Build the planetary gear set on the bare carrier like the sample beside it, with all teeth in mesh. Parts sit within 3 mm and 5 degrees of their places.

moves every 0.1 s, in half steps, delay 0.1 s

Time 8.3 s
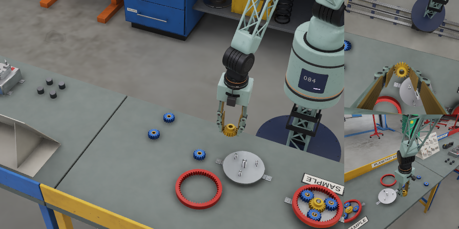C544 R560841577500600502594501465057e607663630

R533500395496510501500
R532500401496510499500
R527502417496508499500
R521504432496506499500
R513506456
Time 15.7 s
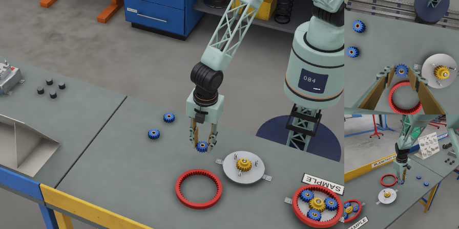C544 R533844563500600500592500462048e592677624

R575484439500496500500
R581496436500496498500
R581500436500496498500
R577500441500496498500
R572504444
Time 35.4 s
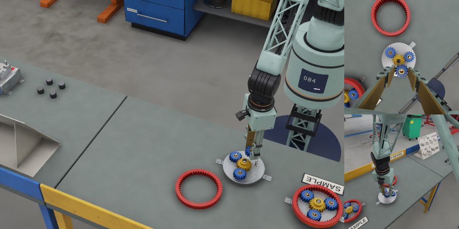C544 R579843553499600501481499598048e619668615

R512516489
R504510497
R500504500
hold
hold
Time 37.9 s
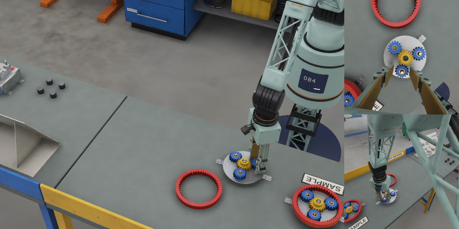C544 R581856551500600500481500598061e616675609

hold
R500486500500500500540
R498468498500500500540
R484444493500500500540
R466434485500500500540
R437452470500500498540
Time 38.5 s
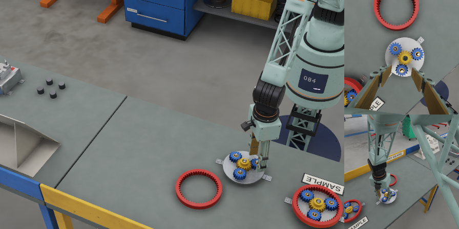C544 R579848550499600500481500598089e617670613

R413476455500500498540
R399498448502500500540
R399502450500502502540
R399508450498502502536
R400518452
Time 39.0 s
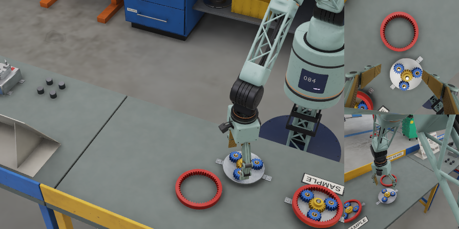C544 R553843537501600501482499598168e604682609

R406536452
R418550458
R440560470
R466562483
R484548493
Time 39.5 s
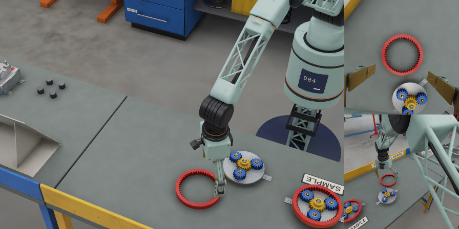C544 R535853528502600502482498598176e592701602

R495530497
R500514498
hold
hold
hold
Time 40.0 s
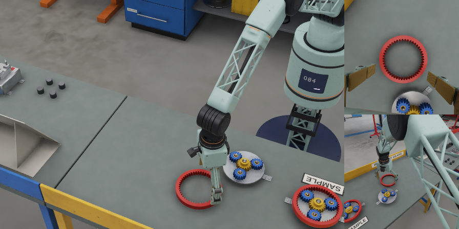C544 R534859527500600500482500598176e591703601

R500510500
R500520500
R500526500
R498526500
R494526499
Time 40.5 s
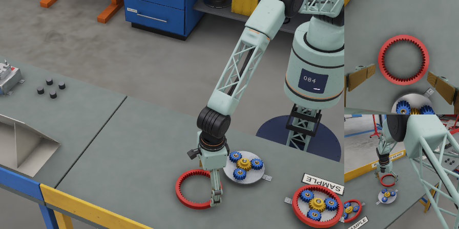C544 R534863527500600500482500598176e590705600

R487524499
R479514496
R472506494
R472504494
R472504494
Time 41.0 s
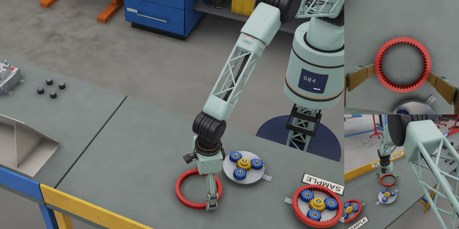C544 R529867526500600501482499598176e586711599

R476502495
R483500495
R491500498
hold
hold
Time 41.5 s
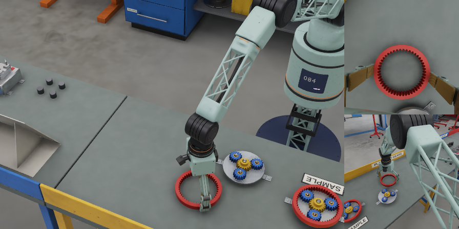C544 R524867525500600500482500598176e584713599

hold
R500500500500498500482
hold
hold
hold
hold
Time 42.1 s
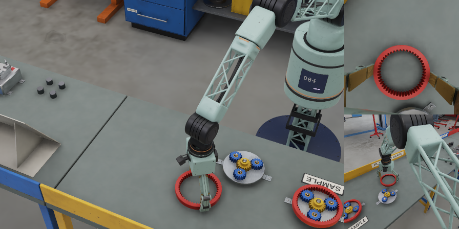C544 R524867525500600500481500598175e585713599

hold
hold
hold
hold
hold
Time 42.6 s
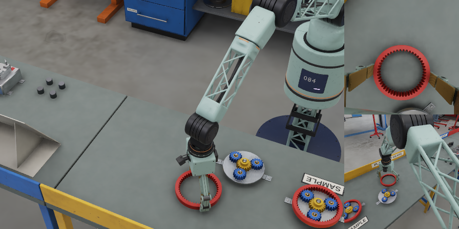C544 R524868525500600500481500598175e584713599

R500484500
R500468500
R504436501
R514412507
R539404522500502500500
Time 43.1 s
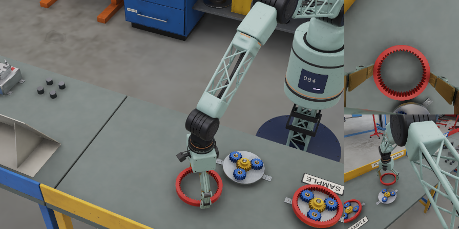C544 R526858526500600500481500598175e587706601

R567426535500502500500
R585456545
R594480550
R595492552504502497500
R595492552
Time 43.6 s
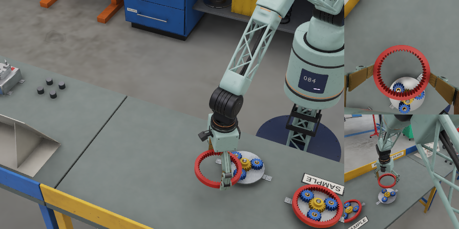C544 R550849539498600498483502599175e601684609

R592492550505502495500
R586498547
R569508539
R551518528
R526520515
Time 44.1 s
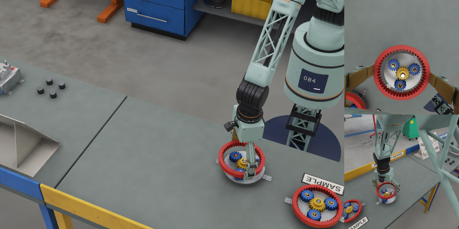C544 R568852549499600499484500599175e610675612

R509516504
hold
R500498500
hold
hold
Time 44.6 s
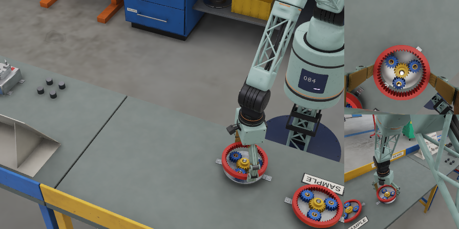C544 R569855549500600500484500599175e609677610

R500498500
R500506500
R500510500
R500506500
R500506500
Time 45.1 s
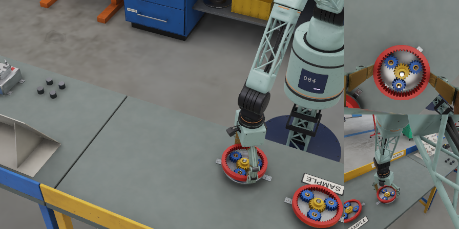C544 R569858549500600500484500599175e608679609

R500508502
R500510500
R500508500
R500506500
R500502500
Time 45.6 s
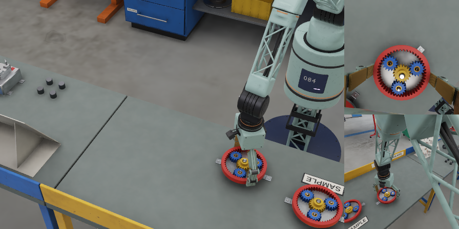C544 R569862549500600500484500599175e607682607

hold
hold
hold
R500502502500500500510
hold
R502496500
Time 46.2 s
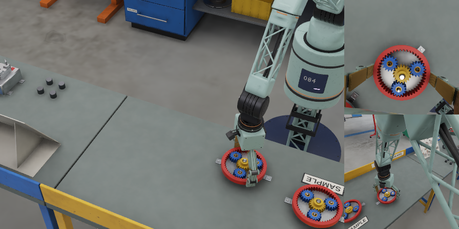C544 R569862549500600500484500599175e607682607

R502484500
R500462502
R500436502
R500418500
R500410500
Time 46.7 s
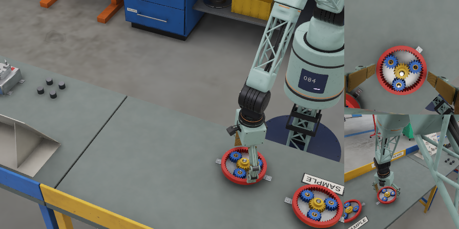C544 R569852550500600500484500599176e611674613

R500418500
R500432500
R500452498
R500470500
R500484498
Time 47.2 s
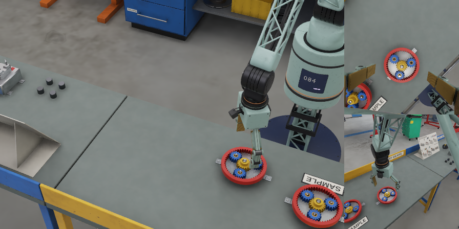C544 R569833549500600500484500599176e616666620

R500494500
hold
hold
hold
hold
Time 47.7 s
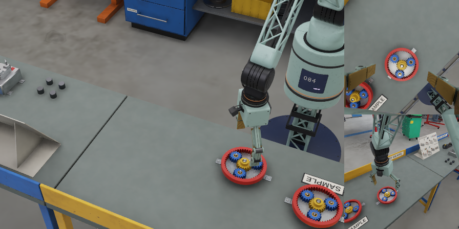C544 R569833549500600500484500599176e616665620

hold
hold
hold
hold
hold
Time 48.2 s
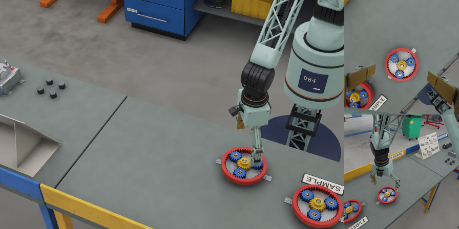C544 R569833549500600500484500599176e616665620

done
